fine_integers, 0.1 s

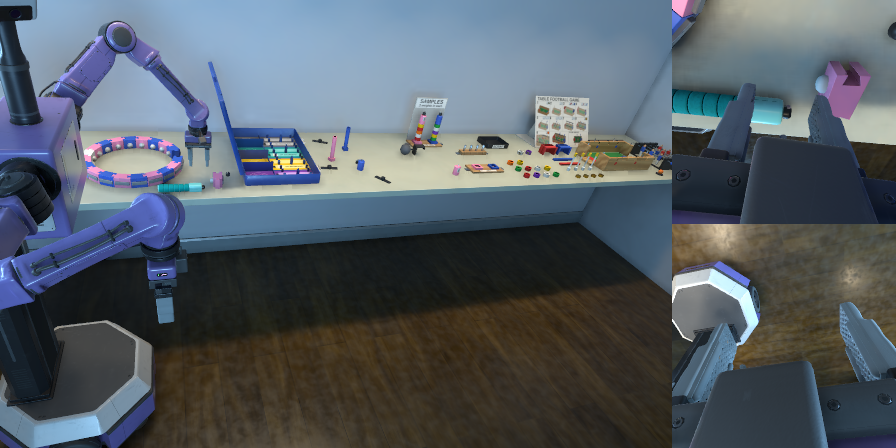R 350 -482 250, 0 0 -100, 0 -100 0, 94. L 471 413 94, 0 0 -100, 100 -8 0, 49. Base. Camera 387 -1194 937, 33 76 -56, 94 -31 14
34961,-48177,24977,-31407,0,0,9400,47094,41269,9412,-23049,-21302,-6,4944,0,0,0

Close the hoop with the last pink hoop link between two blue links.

34968,-48183,24969,-31427,1,-9,9400,48730,40370,9060,-22233,-20554,-1761,4943,-6,0,1
